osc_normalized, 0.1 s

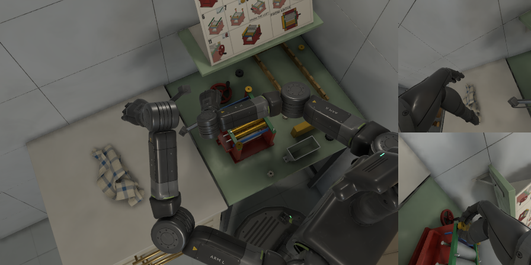R 571 -120 153, -3 -49 -87, 84 -48 24, 19, tips 15 30 125, 24 64 126, 6 64 125, -10 40 65, -21 39 58. L 595 153 388, 0 0 -100, -100 0 0, 96, tips 15 12 123, 21 -106 124, 4 -106 125, -13 -107 122, -28 -104 102. Base. Camera 148 379 1329, 30 -29 -91, -75 -67 -3

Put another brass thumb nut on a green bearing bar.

[0.004, 0.002, 0.000, 0.003, -0.001, -0.034, 0.68, 0.000, 0.000, 0.000, 0.000, 0.000, 0.000, 0.000, 0.000, 0.000, 0.000, 0.000, 0.000, 0.000, 0.000, 0.000, 0.003, 0.005, -0.002, 0.000, 0.000, 0.000, -1.00, 0.000, 0.000, 0.000, 0.000, 0.000, 0.000, 0.000, 0.000, 0.000, 0.000, 0.000, 0.000, 0.000, 0.000, 0.000, 0.000, 0.000, 0.000]
